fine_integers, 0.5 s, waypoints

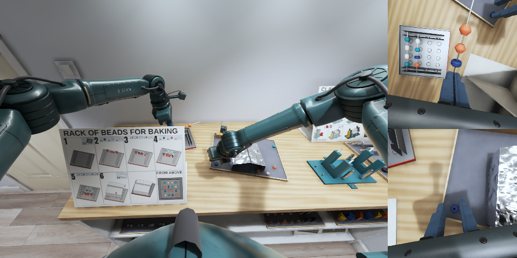R 503 -125 53, 40 7 -92, 18 -98 0, 25. L 581 73 171, 2 -20 -98, -100 -9 0, 1. Base. Camera 114 -3 571, 76 -3 -65, -4 -100 0
50344,-12512,5252,-30292,-2761,-6369,2510,58108,7280,17088,22086,-20238,2327,85,0,0,0

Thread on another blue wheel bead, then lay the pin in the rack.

49894,-12559,2424,-30268,-2885,-6354,2509,58124,7281,17088,22060,-20267,2330,0,-2,-16,1
